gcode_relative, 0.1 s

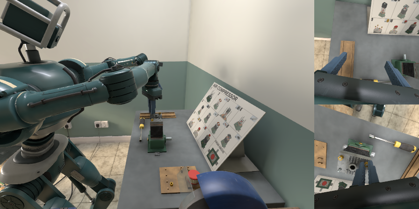R 440 102 177, 0 1 -100, -48 88 1, 9. L 490 308 212, 49 -9 -87, -18 -98 0, 98. Base. Camera 432 -598 497, 4 92 -38, 100 -5 -1

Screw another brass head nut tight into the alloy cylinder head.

T1 G91 G1 X-0.2 Y0.4 Z-0.1 A-0.1 B0.0 C-12.5 S6.1
